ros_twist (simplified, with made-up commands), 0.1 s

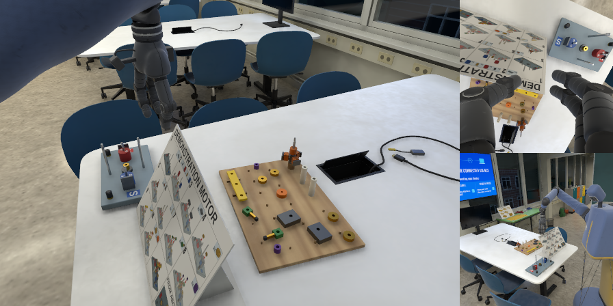R 601 -228 320, 3 5 -100, 43 90 6, 52, tips 0 -38 177, 15 36 178, -15 36 178. Base. Camera 123 -710 650, 71 42 -56, 51 -86 -1

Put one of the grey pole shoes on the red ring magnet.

twist: {linear: {x: 0.085, y: -0.221, z: -0.037}, angular: {x: 0.01, y: 0.01, z: -0.07}}
gripper: {position: 0.052}
thumb: {thumb_x: 0.000, thumb_y: 0.000, thumb_z: 0.000}
index: {index_x: 0.000, index_y: 0.000, index_z: 0.000}
middle: {middle_x: 0.000, middle_y: 0.000, middle_z: 0.000}
cmd_vel: {linear: {x: 0.000, y: 0.000}, angular: {z: 0.00}}
